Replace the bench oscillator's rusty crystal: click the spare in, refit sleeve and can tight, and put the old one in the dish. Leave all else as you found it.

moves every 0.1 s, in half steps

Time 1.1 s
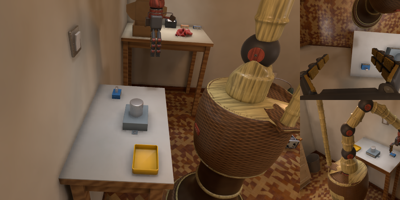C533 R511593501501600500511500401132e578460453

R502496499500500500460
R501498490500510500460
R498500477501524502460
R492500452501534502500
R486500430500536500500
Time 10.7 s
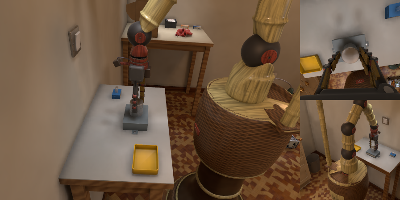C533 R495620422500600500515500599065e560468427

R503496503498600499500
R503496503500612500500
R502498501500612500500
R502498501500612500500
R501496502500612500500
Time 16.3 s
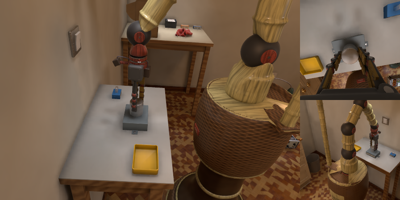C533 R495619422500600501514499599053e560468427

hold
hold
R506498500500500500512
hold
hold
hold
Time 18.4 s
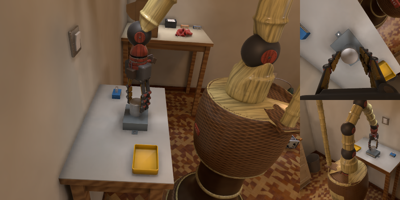C533 R495619422500600500578500438065e560468427

R501498502499612502500
R501498502499610502500
R503498503498610499500
R501496502498612499500
R501496502498612499500
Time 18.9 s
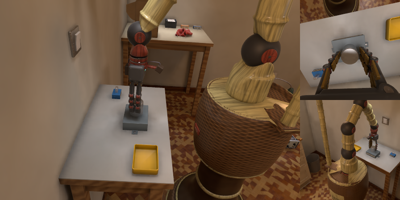C533 R495619422500600500486500401065e560468427

R502496501500612500500
R504496501500612500500
R504498501499604502500
R501498502499564502500
R501496502500522500500
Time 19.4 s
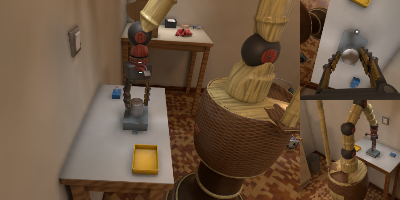C533 R495619422500600500408500460065e560468427

hold
R502498501500500500460
R502498501500500500460
R501498502500498500460
hold
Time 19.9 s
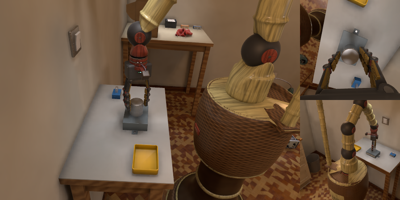C533 R495619422500600501408501461064e560468427

hold
R504496501498500499460
R504496501498500499490
R504496501500500500490
R504496501500500500490
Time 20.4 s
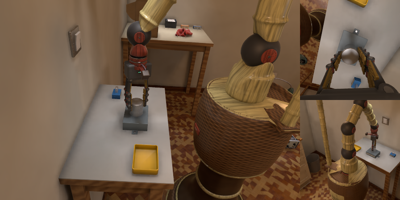C533 R495619422500600500408500461053e560468427

hold
R504496501500494500500
R504496501500454500500
R504496501500412500500
R504496501500392500500
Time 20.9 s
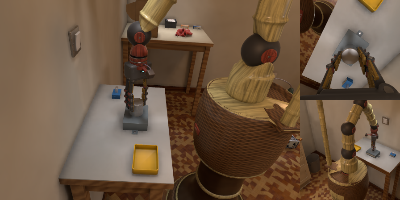C533 R495619422500600500426500433052e560468427

R502494501500388500500
R502494501500388500500
R502494501500388500500
R502494501500386500500
R502494499502386501500
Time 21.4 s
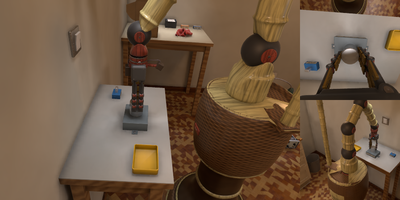C533 R495619422500600500510500401052e560468427

R502492499502388501500
R502492499502388501500
R502492499502388501500
R504492499502388501500
R505492497502386501500
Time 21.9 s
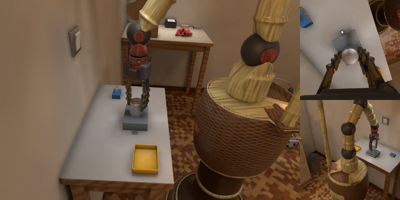C533 R495619422501600500595499468052e560468427

R505492497500386500500
R505490497499388502500
R505490497500388500500
R505490497500386500500
R506490500500386500500
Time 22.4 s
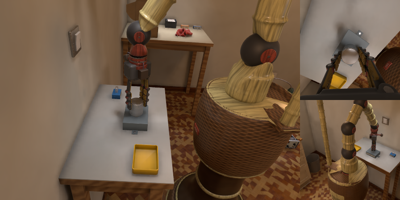C533 R495619422500600500581500558052e561467427

R506490500500388500500
R506490500500396500500
R506490500500434500500
R504494501500474500500
hold
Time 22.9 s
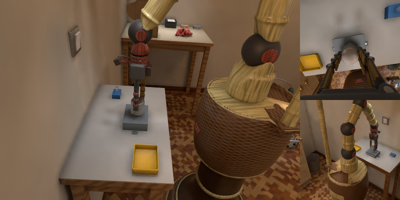C533 R496618422500600500512500599052e561467427

R498498501
hold
hold
R504482501
R504468501500504500500
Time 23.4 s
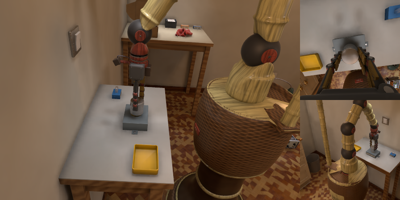C533 R495617422500600500512500599052e562467427

R501448502500516500500
R501436502500528500500
R501442502500534500500
R501458502498534499500
R504480509499534498500
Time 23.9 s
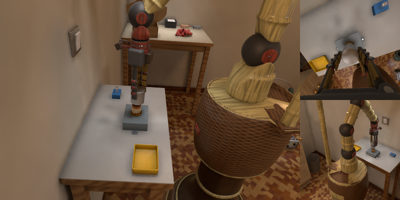C533 R496604422500600500536500593052e571462428

R507492521500534500500
R515498537500534500500
R521496551500534500500
R525496561500534500500
R526496565502536501500
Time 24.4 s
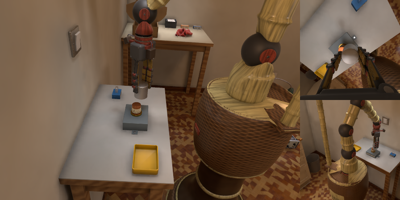C533 R499604430500600500561500579052e574460432

R526496565502536501500
R526500563502534499500
R526508563501534498500
R526518565500534500500
R526534565502534501500
